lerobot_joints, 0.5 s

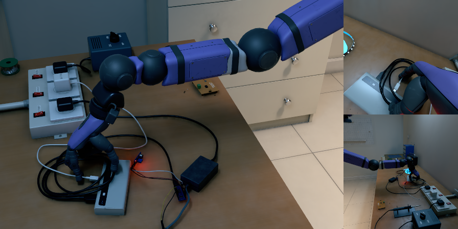R joints 40 57 41 -13 -73 33, 598 -430 782, 3 32 -95, 56 -79 -25, 65, tips 14 7 122, 24 87 123, 6 88 123, -9 31 79, -18 32 70. Torso joints 120. Base. Camera 1156 137 1515, -67 -44 -60, -54 84 0
{"j1.pos": 40.1, "j2.pos": 57.1, "j3.pos": 41.2, "j4.pos": -12.6, "j5.pos": -73.1, "j6.pos": 33.1, "grip.pos": 70, "thumb_x.pos": 14.1, "thumb_y.pos": 7.0, "thumb_z.pos": 122.0, "index_x.pos": 23.5, "index_y.pos": 87.1, "index_z.pos": 123.0, "middle_x.pos": 6.3, "middle_y.pos": 87.5, "middle_z.pos": 122.7, "ring_x.pos": -8.8, "ring_y.pos": 31.5, "ring_z.pos": 78.7, "little_x.pos": -18.3, "little_y.pos": 32.2, "little_z.pos": 70.3, "t1.pos": 119.7, "forward.pos": 0.0, "left.pos": 0.0, "turn_left.pos": 0.0}

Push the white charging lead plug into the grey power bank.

{"j1.pos": 31.2, "j2.pos": 62.9, "j3.pos": 29.9, "j4.pos": 29.1, "j5.pos": -69.2, "j6.pos": -2.4, "grip.pos": 69, "thumb_x.pos": 16.0, "thumb_y.pos": 7.7, "thumb_z.pos": 121.8, "index_x.pos": 23.6, "index_y.pos": 87.1, "index_z.pos": 123.0, "middle_x.pos": 6.3, "middle_y.pos": 87.6, "middle_z.pos": 122.6, "ring_x.pos": -8.6, "ring_y.pos": 31.8, "ring_z.pos": 77.5, "little_x.pos": -17.7, "little_y.pos": 32.9, "little_z.pos": 71.0, "t1.pos": 119.4, "forward.pos": -0.1, "left.pos": 0.0, "turn_left.pos": 0.0}
